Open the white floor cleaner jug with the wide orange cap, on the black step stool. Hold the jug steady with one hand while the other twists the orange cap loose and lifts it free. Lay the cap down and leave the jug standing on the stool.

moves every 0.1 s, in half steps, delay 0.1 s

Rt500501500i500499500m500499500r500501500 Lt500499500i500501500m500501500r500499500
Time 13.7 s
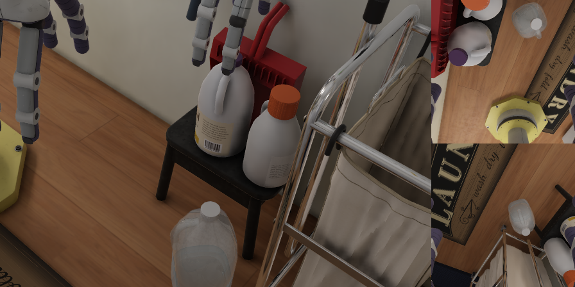C544 R439635425500600500516500599202t529383735i529616735m471616735r471384735e356571344 L522639481500600500465500406202t529617735i529383735m471383735r471617735e466573583

R507504503t500512500i500488500m500488500r500512500 L507510496500504500500t500488500i500512500m500512500r500488500
R516512506501498497500 L517526489500510500500r500488500
R533530514500494493500t500510499i500490499m500490499r500510499 L531548477500526500500t500490500i500511500m500511500r500489500
R552548521499490488500t500506499i500490499m500490499r500510499 L541564468500548500500t500494500i500511500m500511500r500489500
R568562530500486486500t500505500i500489500m500489500r500511500 L543564467500570500500t500495500i500511500m500511500r500489500
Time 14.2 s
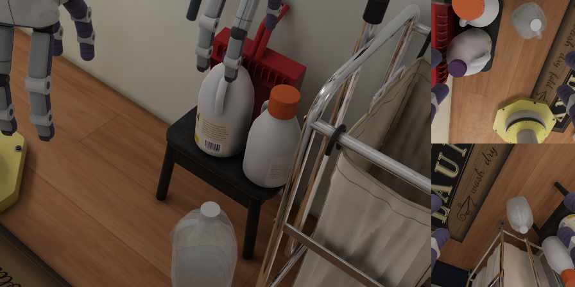C544 R444639427503600500513500599179t529397734i529602735m471602735r471398735e358572345 L526645478499600500453500412180t529603735i529398735m471398735r471602735e468577580

R577570533501484483500t500506500i500488500m500488500r500512500 L539556472499584498500t500494500i500511500m500511500r500489500
R578572535501484480500t500508500i500488500m500488500r500512500 L529542478499590496500t500493500i500511500m500511500r500489500
R581570535500484478500t500508500i500488500m500488500r500512500 L521528484499592496500t500492500i500511500m500511500r500489500e502522482
R581574535500484478500t500508500i500495500m500495500r500505500 L514524486499592496500t500492500i500511500m500511500r500489500e502518489
R580574533503484479500t500508500i500496500m500496500r500504500 L514520488498588497500t500492500i500511500m500511500r500489500e503514491
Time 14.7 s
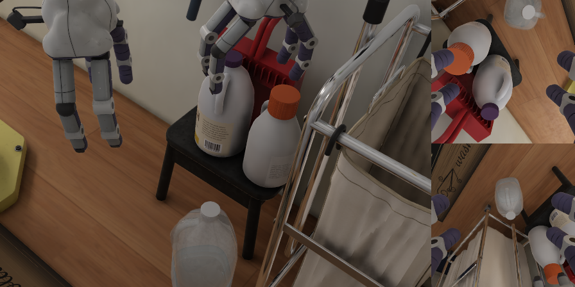C544 R465657436516599501499500600149t529409734i529583734m471583734r471417734e369580349 L534657472499600500404499471150t529591735i529416735m471416735r471584735e470589569

R580574533504484478500t500509500 L512520489499590498500t500491500i500511500m500511500r500489500
R580572531505484475500t500500501i500493500m500493500r500507500e524546501 L513518491499588498500t500491500i500511500m500511500r500489500
R581570532507480474500t500506501i500484500m500484500r500516500e517548493 L511514491499582498500t500491500i500512500m500512500r500488500
R584574528512476471500t500502500i500497500m500497500r500503500 L512516492501574497500t500490500i500512500m500512500r500488500
R580574523517474467500t500503499i500506500m500506500r500494500 L507514493501554497500t500490500i500512500m500512500r500488500
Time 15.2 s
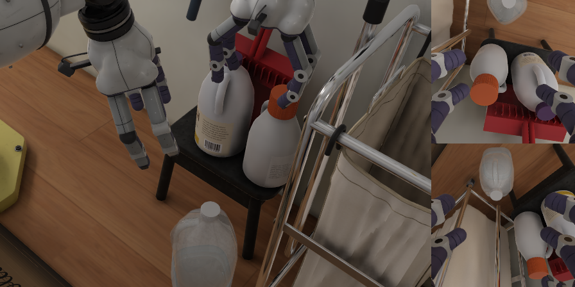C544 R487675445531595508482498598127t529419735i529572734m471572734r471428734e379591352 L537661469499600500413499549118t529577735i529434735m471434735r471566735e471594565

R579574522522470464500 L504508495501532497500t500491500i500512500m500512500r500488500
R580574519527466461500 L503502498500516500500t500489500i500505500m500505500r500495500
R580570516528466460500 L502500499t500489500i500504500m500504500r500496500
R577568514528466460500e475626459 Lt500488500
R574566513529468461500e480630473 Lt500498499i500506499m500506499r500494499
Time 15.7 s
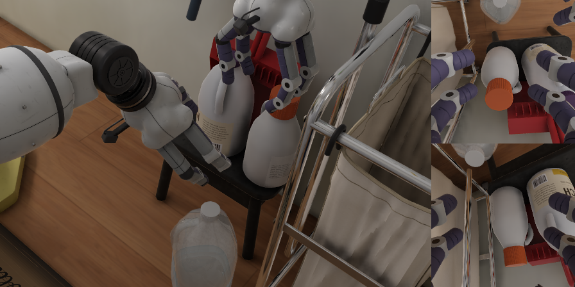C544 R506692451548581533456490589135t529419734i529580734m471580734r471420734e379617344 L538663468500600500427500568090t529561735i529445735m471445735r471555735e471596564

R569562510527470465500 Lt500497500i500501500m500501500r500499500
R562556507524474467500 Lt500495499i500506499m500506499r500494499
R558548507521478470500 Lt500488499i500513498m500513498r500487498
R556548508520482472500 Lt500498500i500498500m500498500r500502500
R556550508521482474500
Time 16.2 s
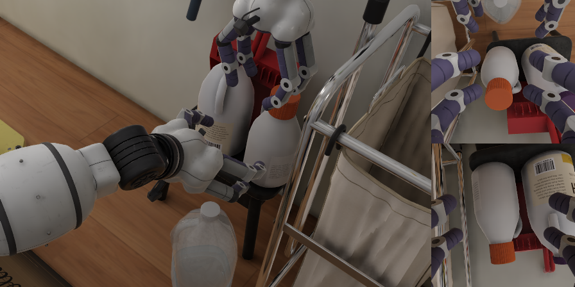C544 R525706457553556564428489569135t529419734i529580734m471580734r471420734e377649344 L538663468500600500426500568066t529548734i529456733m471456733r471544733e471596564

R558552507521480474500
R558550507520480472500
R557548510518482473500e525620603 Lt500501500
R555548511518484476500
R545542511516488480500
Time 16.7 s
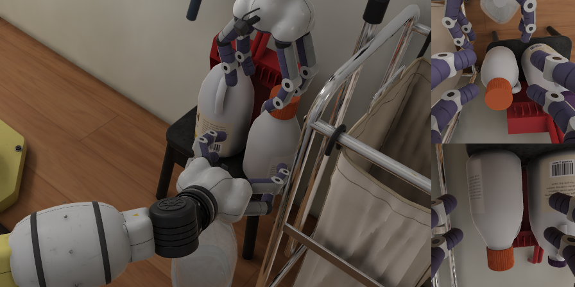C544 R538717460546533583413495550135t529419734i529580734m471580734r471420734e383682364 L538663469500600500426500568079t529552734i529448734m471448734r471552734e471596564

R535532510512494485500
R523518506506498491500
R512510504502502496500
hold
hold
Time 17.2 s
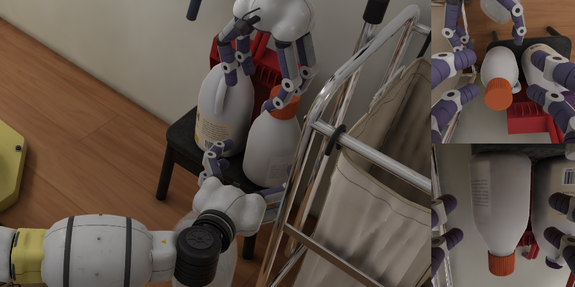C544 R544722462542522588410500543135t529419734i529580734m471580734r471420734e392688384 L538663469499600500426499568079t529553734i529448734m471448734r471552734e470596563

hold
hold
R507502510t500499500i500501500m500501500r500499500
R513506523
R522512541
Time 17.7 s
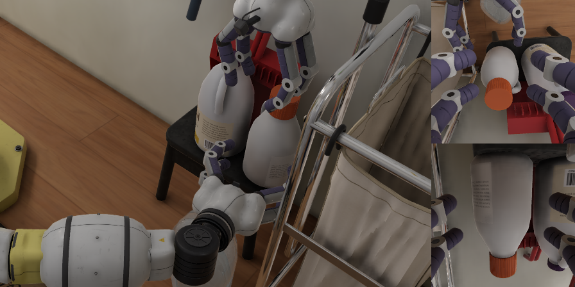C544 R545723463543523587410500544136t529419734i529581734m471581734r471419734e391689383 L538663469499600500426500568079t529553734i529448734m471448734r471552734e471596564

R527516552i500501500m500501500r500499500
R530516557
R530516552
R526512543
R520510534
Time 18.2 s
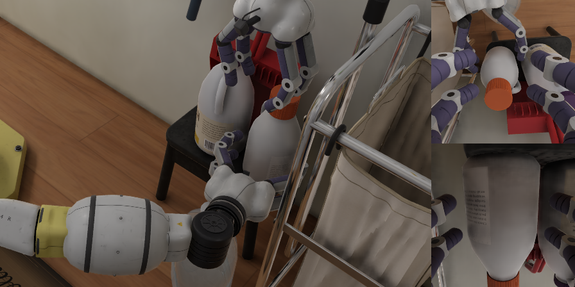C544 R552727476543522588410500544137t529419734i529581734m471581734r471419734e399686398 L538663469499600500426499568079t529553734i529448734m471448734r471552734e470596563

R515508526
R513508523
R507506514
hold
hold
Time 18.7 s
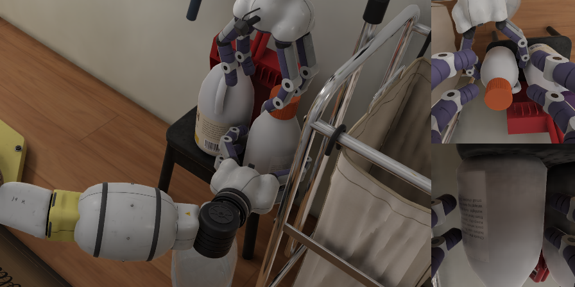C544 R555729481543522587410500544137t529419734i529581734m471581734r471419734e403684406 L538663469499600500426500568079t529553734i529448734m471448734r471552734e471596563

hold
Rt500506500i500495500m500495500r500505500
hold
Ri500495500m500495500r500505500
Ri500495500m500495500r500501500
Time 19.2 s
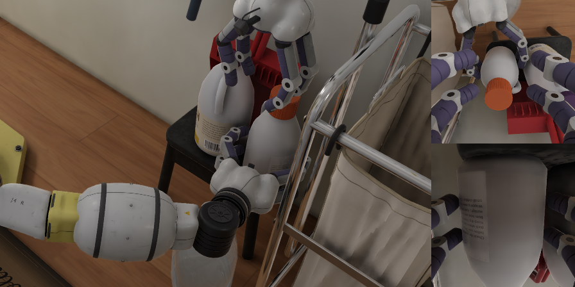C544 R555729481543523587410500545128t529424734i529577734m471577734r471422734e403684406 L538663469500600500426500568079t529553734i529448734m471448734r471552734e471596564

Ri500495500m500495500
Rt500502500i500495500m500495500
Rt500503500i500495500m500500501
Rt500504500i500495500m500501500
Rt500500501i500499500m500499500
Rt500507500i500488499m500486499r500513500
